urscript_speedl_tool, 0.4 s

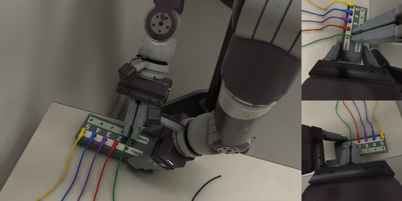R -11 591 348, -23 78 -59, -93 0 37, 7. L 12 626 328, -61 76 24, 37 0 93, 65. Camera 1460, 4 81 58, 100 -5 0

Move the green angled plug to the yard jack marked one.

speedl(in_tool([-0.024, 0.000, 0.026, 0.00, 0.00, 0.00]), a=5) # right
rq_move(255) # right
speedl(in_tool([0.000, 0.000, 0.000, 0.00, 0.00, 0.00]), a=5) # left
rq_move(107) # left
